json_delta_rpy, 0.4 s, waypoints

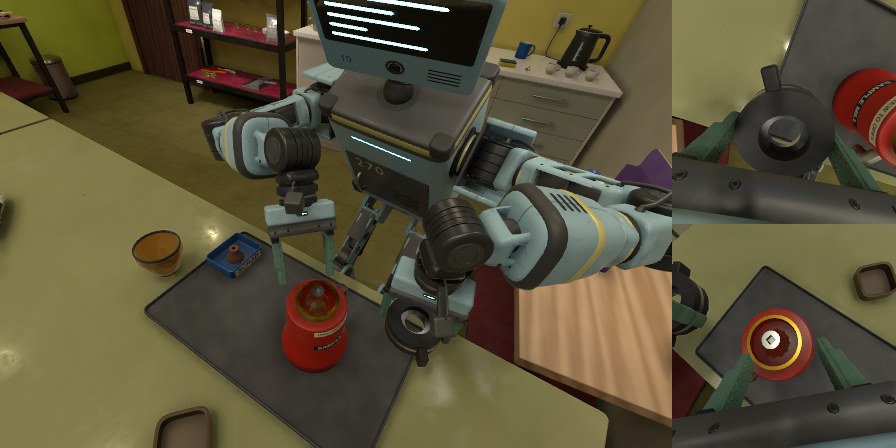R 554 86 200, 32 43 -85, 80 -59 1, 73. L 494 277 163, -1 0 -100, 23 -97 0, 96. Base. Camera 821 310 633, -62 -40 -67, -60 80 7

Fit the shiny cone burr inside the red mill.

{"right": {"position": {"x": 15.7, "y": -118.3, "z": -18.2}, "rotation": {"roll": -1.8, "pitch": 1.1, "yaw": -18.0}, "grip": 1.00}, "left": {"position": {"x": 44.6, "y": -106.4, "z": 41.2}, "rotation": {"roll": 0.0, "pitch": -0.3, "yaw": -26.6}, "grip": 0.63}, "base": {"forward": 0.0, "left": -0.2, "turn_left": 0.0}}
